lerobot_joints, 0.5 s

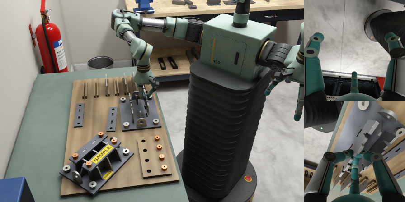R joints 105 53 -106 125 -113 98 -99, 397 -238 960, -2 1 -100, 76 -65 -2, 0, tips 0 -10 145, 5 5 143, -5 5 143. L joints 142 67 -105 115 -115 145 -97, 334 361 1186, 0 0 -100, 0 -100 0, 142, tips 0 82 147, 71 -41 147, -71 -41 147. Torso joints 354. Base. Camera 1208 510 1753, -61 -53 -60, -65 76 -1
{"right_j1.pos": 105.4, "right_j2.pos": 53.0, "right_j3.pos": -106.0, "right_j4.pos": 125.2, "right_j5.pos": -113.2, "right_j6.pos": 97.7, "right_j7.pos": -99.0, "right_grip.pos": 0, "right_thumb_x.pos": 0.0, "right_thumb_y.pos": -10.3, "right_thumb_z.pos": 145.0, "right_index_x.pos": 5.3, "right_index_y.pos": 4.7, "right_index_z.pos": 143.5, "right_middle_x.pos": -4.8, "right_middle_y.pos": 4.9, "right_middle_z.pos": 143.5, "left_j1.pos": 141.8, "left_j2.pos": 66.9, "left_j3.pos": -104.7, "left_j4.pos": 114.5, "left_j5.pos": -115.2, "left_j6.pos": 145.2, "left_j7.pos": -96.6, "left_grip.pos": 100, "left_thumb_x.pos": 0.0, "left_thumb_y.pos": 82.0, "left_thumb_z.pos": 146.6, "left_index_x.pos": 71.1, "left_index_y.pos": -41.1, "left_index_z.pos": 146.5, "left_middle_x.pos": -71.1, "left_middle_y.pos": -41.0, "left_middle_z.pos": 146.5, "t1.pos": 354.3, "forward.pos": 0.0, "left.pos": 0.0, "turn_left.pos": 0.0}

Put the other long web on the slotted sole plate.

{"right_j1.pos": 103.2, "right_j2.pos": 52.3, "right_j3.pos": -106.4, "right_j4.pos": 124.6, "right_j5.pos": -114.8, "right_j6.pos": 95.8, "right_j7.pos": -97.7, "right_grip.pos": 18, "right_thumb_x.pos": 0.0, "right_thumb_y.pos": 13.6, "right_thumb_z.pos": 128.1, "right_index_x.pos": -20.7, "right_index_y.pos": -12.3, "right_index_z.pos": 118.6, "right_middle_x.pos": 20.9, "right_middle_y.pos": -12.3, "right_middle_z.pos": 118.7, "left_j1.pos": 141.8, "left_j2.pos": 67.0, "left_j3.pos": -104.7, "left_j4.pos": 114.5, "left_j5.pos": -115.2, "left_j6.pos": 145.3, "left_j7.pos": -96.7, "left_grip.pos": 100, "left_thumb_x.pos": 0.0, "left_thumb_y.pos": 82.0, "left_thumb_z.pos": 146.6, "left_index_x.pos": 71.1, "left_index_y.pos": -41.1, "left_index_z.pos": 146.5, "left_middle_x.pos": -71.1, "left_middle_y.pos": -41.0, "left_middle_z.pos": 146.5, "t1.pos": 354.4, "forward.pos": 0.0, "left.pos": 0.0, "turn_left.pos": 0.0}
